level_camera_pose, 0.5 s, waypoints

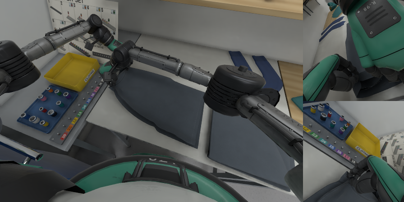R -192 466 370, 1 100 -2, -93 1 36, 0, tips 13 43 123, 23 56 126, 3 59 127, -12 48 120, -28 50 109. L -144 467 481, -1 100 -1, -98 -1 19, 0, tips 20 -48 121, 23 -59 126, 4 -49 122, -12 -50 121, -28 -51 110. Base. Head 8 55. Camera 1319, -1 87 50, 100 1 0
R452617342501600498407501536000t500500500i500500500m500500500r500500500l500500500 L464617370499600499402499519000t500500500i500500500m500500500r500500500l500500500 B500500500 E500500

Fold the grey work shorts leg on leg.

R454606342t507533482i495478489m502485493r500498499 L466606370t501473484i496524489m500503499 E499500
